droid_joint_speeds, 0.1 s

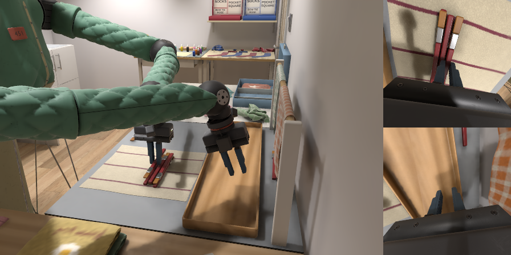R joints 69 48 -79 91 -120 72 -39, 909 -331 76, 34 -4 -94, 93 -10 34, 24. L joints 72 7 -92 93 -109 86 -9, 659 -226 36, 0 -1 -100, -100 10 0, 11. Torso joints 716. Base. Camera 875 -1063 494, -11 92 -38, 99 12 -1

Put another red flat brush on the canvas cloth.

[0.00, 0.00, 0.00, 0.00, 0.00, 0.00, 0.00, 0.79, 0.00, 0.00, 0.00, -0.01, 0.00, 0.00, -0.01, 0.76, 0.000, 0.000, 0.000, 0.00]
